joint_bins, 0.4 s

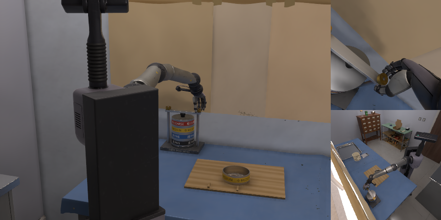R joints 112 46 -60 46 61 -37 -27, 366 -734 225, -1 0 -100, 45 -89 -1, 36, tips 12 15 105, 18 64 105, 3 63 105, -10 64 102. Torso joints 804. Base. Camera -1193 630 800, 77 -57 -27, -59 -80 0

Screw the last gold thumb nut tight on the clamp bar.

130 166 161 83 121 94 54 114 128 128 128 128 128 128 128 128 128 128 128 128 128 128 128 128
